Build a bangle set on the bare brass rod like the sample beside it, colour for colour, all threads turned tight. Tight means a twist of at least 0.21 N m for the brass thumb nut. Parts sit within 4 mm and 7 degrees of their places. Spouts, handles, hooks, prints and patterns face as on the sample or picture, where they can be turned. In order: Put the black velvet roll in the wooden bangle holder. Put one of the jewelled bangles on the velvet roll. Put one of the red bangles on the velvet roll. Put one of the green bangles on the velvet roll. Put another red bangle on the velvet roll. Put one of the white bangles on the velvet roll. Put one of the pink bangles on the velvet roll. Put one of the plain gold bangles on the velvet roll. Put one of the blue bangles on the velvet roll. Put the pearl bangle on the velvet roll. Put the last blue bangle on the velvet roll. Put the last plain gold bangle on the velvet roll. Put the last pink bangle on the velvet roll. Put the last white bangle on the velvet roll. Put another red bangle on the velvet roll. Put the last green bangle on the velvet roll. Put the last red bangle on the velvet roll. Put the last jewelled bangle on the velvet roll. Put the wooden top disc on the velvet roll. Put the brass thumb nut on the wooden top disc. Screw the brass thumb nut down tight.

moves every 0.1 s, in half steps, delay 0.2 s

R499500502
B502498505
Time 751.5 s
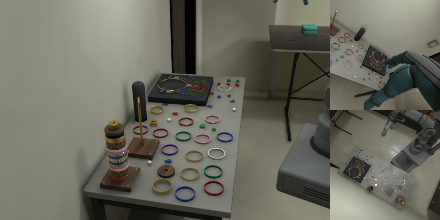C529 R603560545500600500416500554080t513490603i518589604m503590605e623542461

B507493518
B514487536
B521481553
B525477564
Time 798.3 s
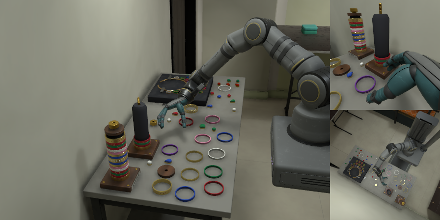C529 R509662518499567426401490492068t514499605i518580606m503580605e581576528

R616518443498504499500
R602516445
R586516451499502498500
R563512461501502498500
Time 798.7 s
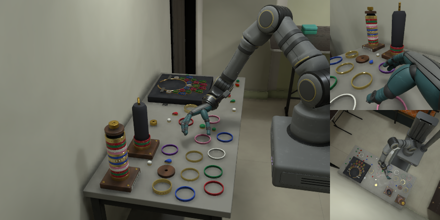C529 R529665508497567426401489495068t514499605i518580606m503580605e590569527

R540508474
R520504487
hold
hold
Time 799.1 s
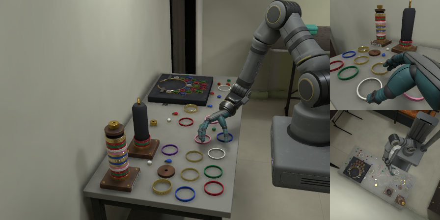C529 R540667502496567426401490496068t514499605i518580606m503580605e593567527

R500500500
hold
R499502498
R497508487
R497518472
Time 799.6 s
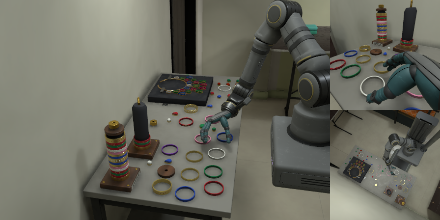C529 R541667502496567426401490496068t514499605i518580606m503580605e593567527

R499528466
R499534466
R498530477
R498524485t499500500i499499500m500497500
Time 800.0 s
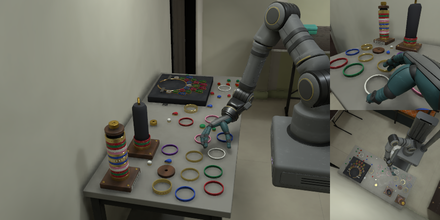C529 R541671497496567426401490496068t514499605i518580606m503580605e592570529

R498514493t499506500i499493500m500495500
R499508498t499509500i500491500m500495500
Ri500497500m500495500
Rt498502499i500498499m500495500
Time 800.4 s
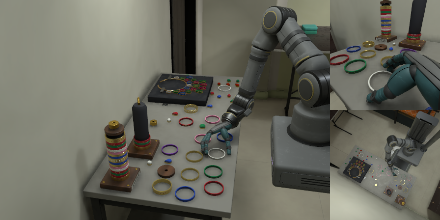C529 R540674495496567426401490496060t514502605i518574606m503576605e591573531

R500502500t498502499i500498499
Rt498498500i500501500m499500500
Rt499503500i500500501m500499500
Rt499505500i500499500
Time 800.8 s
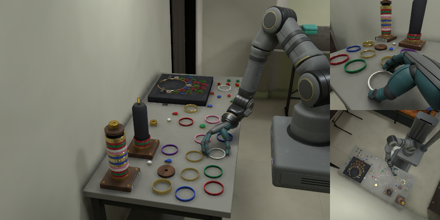C529 R540674495496567426401490496055t514505604i518572605m504575605e591573531

R500500500t499506500i500496500m500497500
R500494500m499496500
R498484499t499505500i500497500m499494500
R493468502
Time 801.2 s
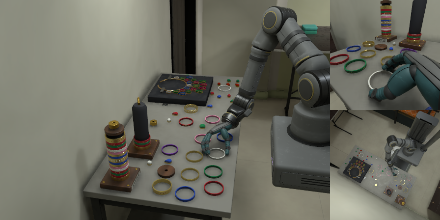C529 R541674495496567426401490496052t514508605i518570606m504576605e591573531

R480440505500498500500
R467412505500496500500
R450394509
R437390510500496500500
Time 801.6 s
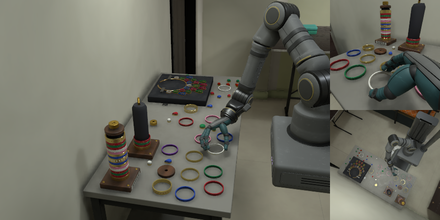C529 R538665495497567426401490495051t514507605i518568605m503575606e592566525

R426394513498496501500
R420398513498494501500
R415404516
R410408517500496500500
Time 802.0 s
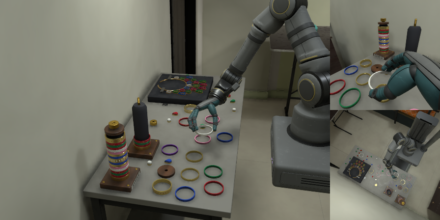C529 R526646497499567426401490492051t514507605i518568605m503575606e592556515

R406412517500496500500
R402416518
R398422517499496502500
R393428518
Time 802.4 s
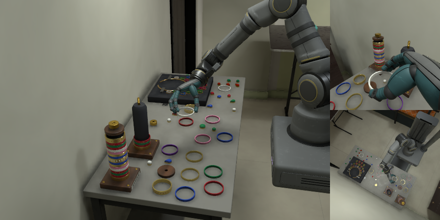C529 R510631500502567426401490489051t514507605i518568605m503575606e589555511

R387438518500496500500
R385450518t499506500i500499500
R392474516500498500500
R405492513
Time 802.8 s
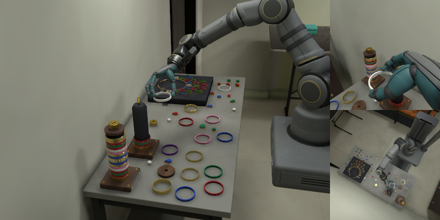C529 R491619503504567426401491486051t514508605i518568605m503575606e579561513

R429508509499498502500
R455512506
R478510504
hold
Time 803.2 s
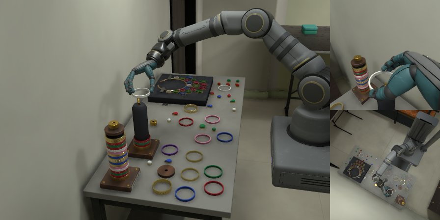C529 R477619505505567426402490485051t513508605i518567605m503575606e569572514

R498502501
hold
R500500500
R500502500
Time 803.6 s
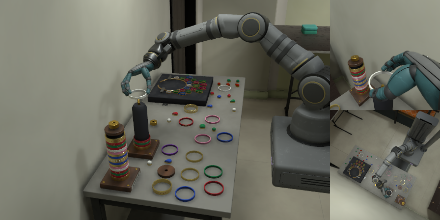C529 R476620505504567426402490485051t513508605i518567605m503575606e568573514

R502514499
R502530499
R501550498
R500566500
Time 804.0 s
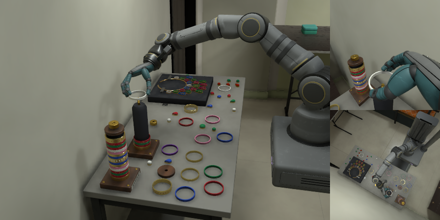C529 R476622505504567426402490485051t513508605i518567605m503575606e568574515

R500584500
R499598502
R500604500
R500602500
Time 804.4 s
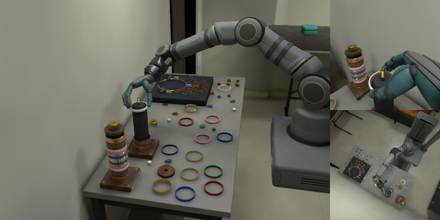C529 R476635504504567426402490485051t513508605i518568605m503575606e566579517

R502590501
R502578501
R500562500
R500550500
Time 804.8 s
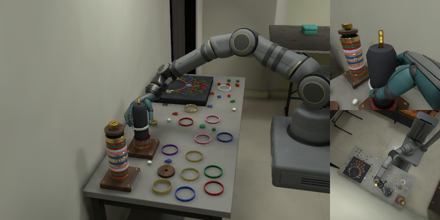C529 R476652504504567426402490485051t513508605i518568605m503575606e563588519

R500534500
R500522500t500504500m501496500
R500512500t500501500m500498500
R500508500t500499500i500501500m500501500
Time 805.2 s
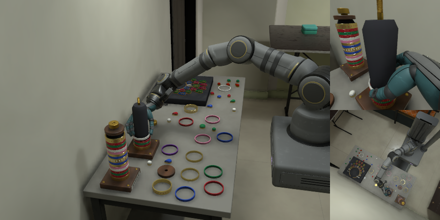C529 R476659504504567426402490485051t513508605i518568605m503575606e562593520

Rt500499500i500502500m500501500
Rt500498500i500503500m500502500
Rt500497500i500503500m500503500
Rt500494500i500507500m500506500
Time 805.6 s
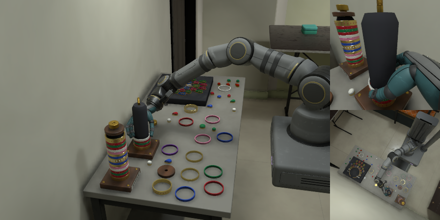C529 R476660504504567426402490485054t514506605i518570606m503577606e562594520

Rt499494500i500509500m500504500
Rm500501500
R499498504
R498496516
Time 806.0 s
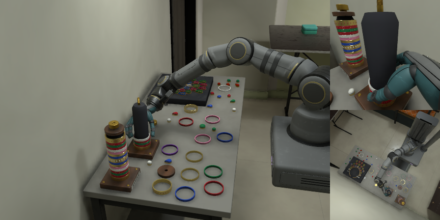C529 R476660504504567426402490485067t513500605i518578606m503581606e562594520

R497492532500498500500
R503490563500496500500
R515490587500494500500
R547498594500494500500
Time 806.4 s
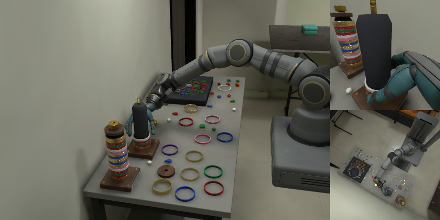C529 R475659509505567426402490484068t513499605i518579606m503580606e561597520

R579504582500492500500
R606510559500492500500
R618514539500492500500
R623518520498492499500
